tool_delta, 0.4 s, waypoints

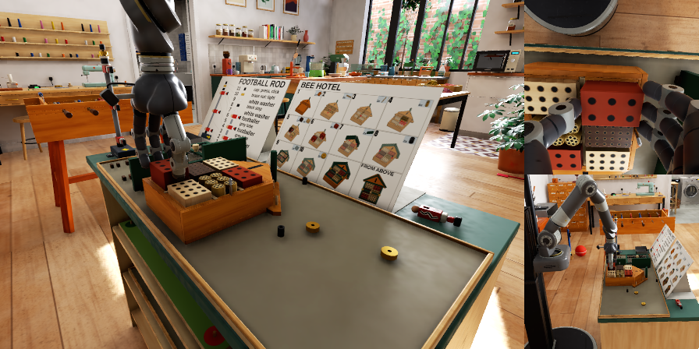R -196 188 553, -2 100 1, -64 -2 77, 76, tips 0 -50 176, 30 48 178, 0 49 178, -30 48 178. Camera 309, 0 36 93, 100 0 0

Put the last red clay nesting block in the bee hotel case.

R500500504500500501504t500498500i500502500m500502500r500502500
